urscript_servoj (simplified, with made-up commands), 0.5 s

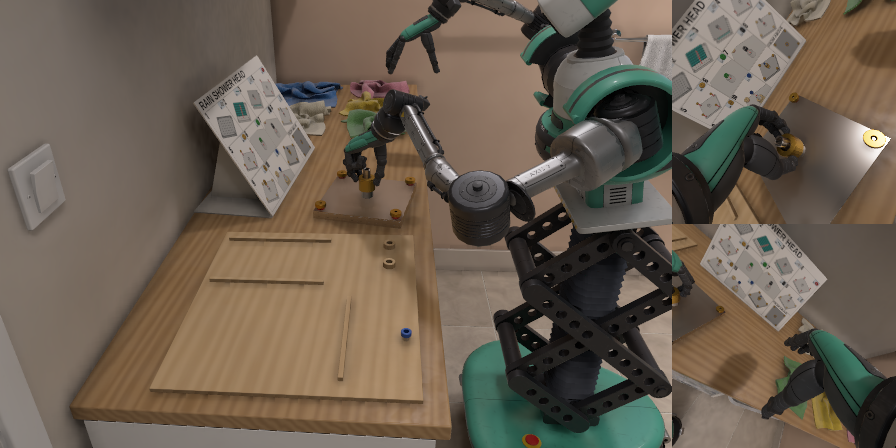R joints 75 99 -35 131 -88 80 -143, 400 -328 238, 0 0 -100, 100 0 0, 96, tips 15 -12 123, 21 106 124, 4 106 125, -13 107 122, -28 104 102. L joints 77 31 -69 109 53 -75 38, 504 -22 68, -1 -1 -100, -82 57 1, 37, tips 16 -23 124, 24 -76 125, 5 -74 125, -9 -40 62, -21 -40 56. Torso joints 211. Base. Camera 446 1185 625, 10 -87 -49, -100 -10 -3
right: servoj([1.3060, 1.7253, -0.6072, 2.2934, -1.5352, 1.4029, -2.5015])
right: rq_move(0)
right: set_thumb([0.015, -0.012, 0.123])
right: set_index([0.021, 0.106, 0.124])
right: set_middle([0.004, 0.106, 0.125])
right: set_ring([-0.013, 0.107, 0.122])
right: set_little([-0.028, 0.104, 0.102])
left: servoj([1.3487, 0.5371, -1.1958, 1.9025, 0.9250, -1.3119, 0.6614])
left: rq_move(157)
left: set_thumb([0.016, -0.023, 0.124])
left: set_index([0.024, -0.076, 0.125])
left: set_middle([0.005, -0.074, 0.125])
left: set_ring([-0.009, -0.040, 0.062])
left: set_little([-0.021, -0.040, 0.056])
set_torso([0.211])
set_base([0.000, 0.000, 0.0000])

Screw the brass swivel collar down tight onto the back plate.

right: servoj([1.3048, 1.7210, -0.6063, 2.2968, -1.5395, 1.4057, -2.4962])
left: servoj([1.3765, 0.3410, -1.2637, 1.8640, 0.6325, -1.7675, 1.4054])
left: rq_move(206)
left: set_thumb([0.015, -0.029, 0.123])
left: set_index([0.023, -0.069, 0.125])
left: set_middle([0.006, -0.069, 0.125])
left: set_ring([-0.010, -0.040, 0.066])
left: set_little([-0.021, -0.039, 0.060])
set_torso([0.212])
set_base([0.000, 0.000, 0.0001])
